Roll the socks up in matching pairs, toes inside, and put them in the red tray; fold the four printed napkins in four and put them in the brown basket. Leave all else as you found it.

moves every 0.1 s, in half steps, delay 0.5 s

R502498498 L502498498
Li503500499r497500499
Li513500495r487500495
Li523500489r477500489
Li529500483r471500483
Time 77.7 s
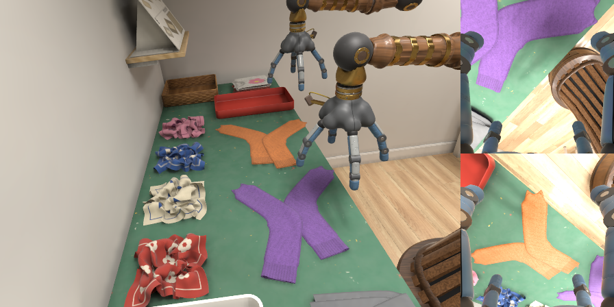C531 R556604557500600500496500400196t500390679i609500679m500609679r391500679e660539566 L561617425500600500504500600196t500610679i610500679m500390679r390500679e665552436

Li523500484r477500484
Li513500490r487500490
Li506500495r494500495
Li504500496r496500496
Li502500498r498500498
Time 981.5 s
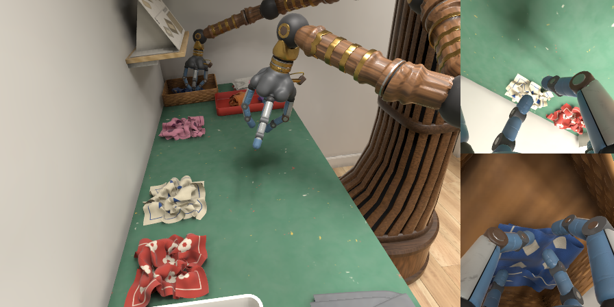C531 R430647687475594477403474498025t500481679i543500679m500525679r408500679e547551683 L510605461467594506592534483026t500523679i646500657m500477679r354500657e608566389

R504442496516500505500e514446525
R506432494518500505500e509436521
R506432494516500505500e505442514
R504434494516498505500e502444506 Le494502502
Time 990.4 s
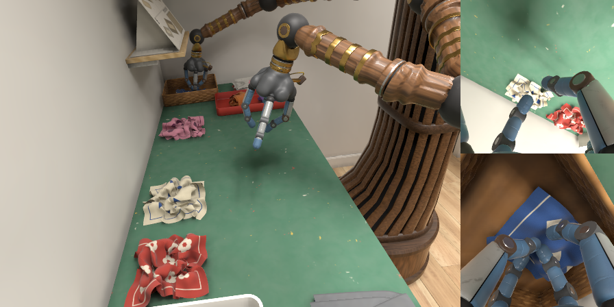C531 R434648680482598498402482493000t500494676i532500679m500510679r467500679e545543683 L510605461466594506592534483026t500523679i646500657m500477679r354500657e608566389

R502510500
hold
hold
hold
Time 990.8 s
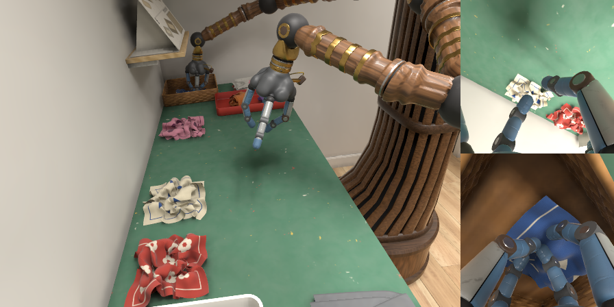C531 R435651680483599497402483493000t500494676i532500679m500510679r467500679e545546682 L510605461466594506592534483026t500523679i646500657m500477679r354500657e608566389

hold
Rr492500499
hold
Rr491500500
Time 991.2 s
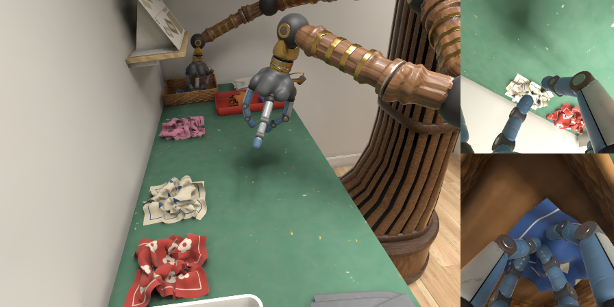C531 R435653681483598497402483493000t500494676i532500679m500510678r468500678e545547682 L510605461466594507592534483026t500523679i646500657m500477679r354500657e608566389

R502502500r489500501
Rr488500501
Rr488500501
Rr487500502
Rr486500501
hold
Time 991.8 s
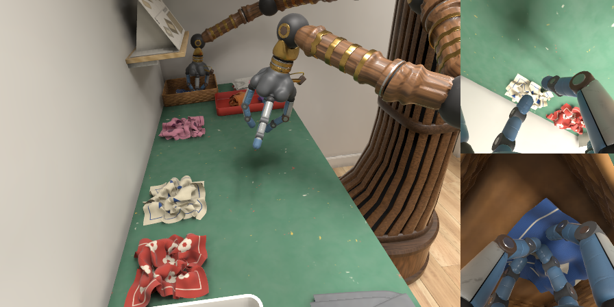C531 R434653681483598497402483493000t500494676i532500679m500510678r460500677e545547682 L510605461466594507592534483026t500523679i646500657m500477679r354500657e608566389

hold
hold
R504502500
hold
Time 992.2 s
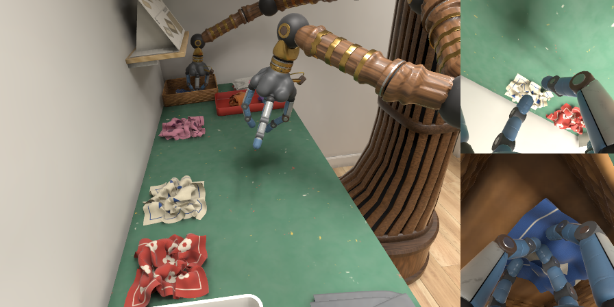C531 R434653680483598497402483493000t500494677i531500679m500510678r449500678e545547682 L510605461466594507592534483026t500523679i646500657m500477679r354500657e608566389

Rr483499501
hold
Rr483499501
Rr483500500
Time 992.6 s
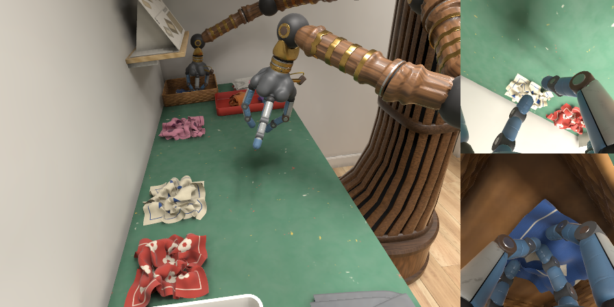C531 R434653680483598497402483493000t500494677i531500679m500510678r443501678e545547682 L510605461466594507592534483026t500523679i646500657m500477679r354500657e608566389

Rr483500500
Rr484500500
Rr488499500
Rr490499500
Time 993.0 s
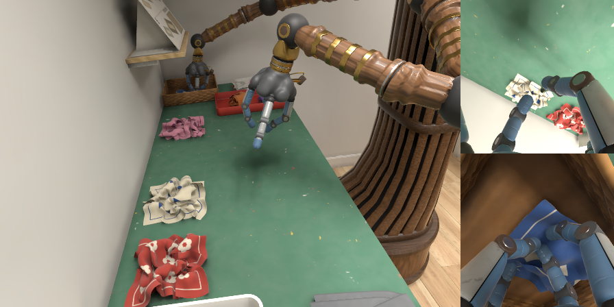C531 R435653680483598497402483493000t500494677i531500678m500510678r433500678e545547682 L510605461466594507592534483026t500523679i646500657m500477679r354500657e608566389

Rr491499500
hold
Rt500503498r492499500
Rt500504497
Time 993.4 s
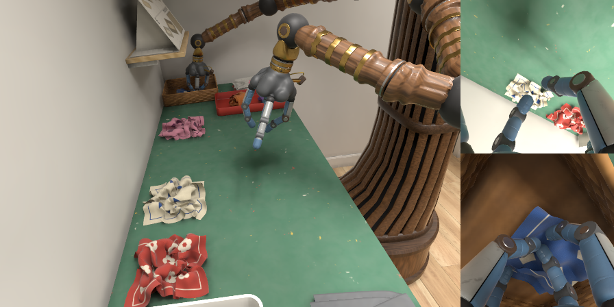C531 R434653680483598497402483493000t500494677i531500678m500510678r419501678e545547682 L510605461466594507592534483026t500523679i646500657m500477679r354500657e608566389

Rr492499500
hold
hold
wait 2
R502492502
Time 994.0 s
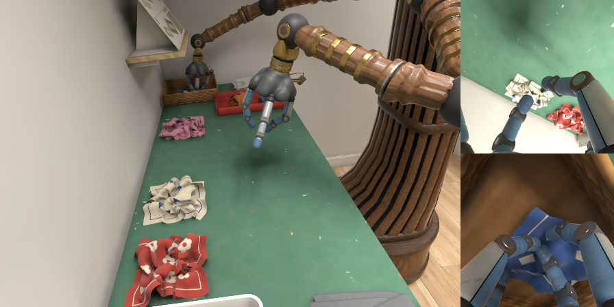C531 R434653680483598498402483493000t500494676i530500678m500509678r413501679e545547682 L510605461466594507592534483026t500523679i646500657m500477679r354500657e608566389

R502482502
R502474502e494488496
R504470500r499500500e494482498
R502470500
R504472502
R505462512
R505452522500500502500t500504497
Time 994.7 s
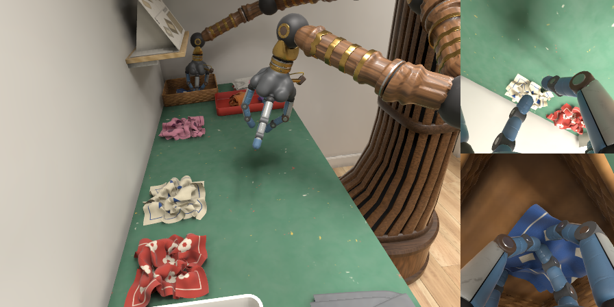C531 R434650681483599497402483493000t500493676i532500679m500509678r408500679e545545683 L510605462467594506592534483026t500523679i646500657m500477679r354500657e608566389

R507448524500500504500
R509448521500500504500e515472517
R507446524500500504500e511468513
R507446524500500504500
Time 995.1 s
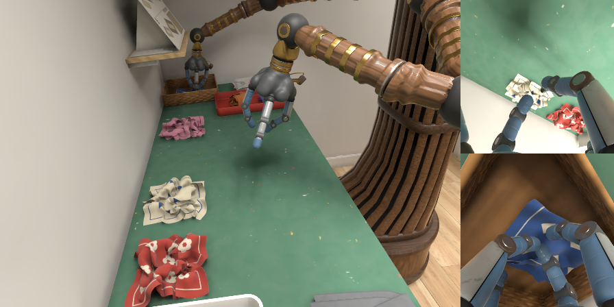C531 R435643682483598497402483493000t500493676i532500679m500509678r408500679e547541685 L510605461467594506592534483026t500523679i646500657m500477679r354500657e608566389

R507448524500500504500
R507448524
R507448522500500502500
R507450520502500504500e506476508
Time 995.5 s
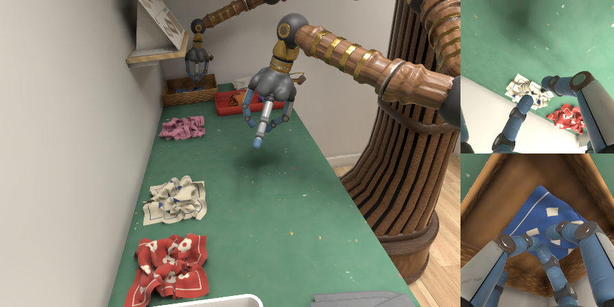C531 R436632687480598497402480493000t500493676i532500679m500509678r408500679e551533690 L510605461466594506592534483026t500523679i646500657m500477679r354500657e608566389

R507468514e502480502
hold
hold
hold
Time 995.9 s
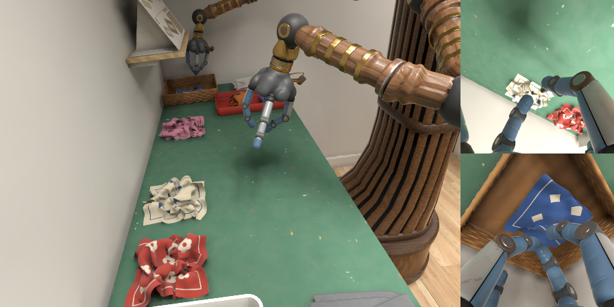C531 R437621692477597498403477493000t500493676i532500679m500509678r408500679e555527694 L510605461466594506592534483026t500523679i646500657m500477679r354500657e608566389

hold
hold
R524492468
R546490437500500498500
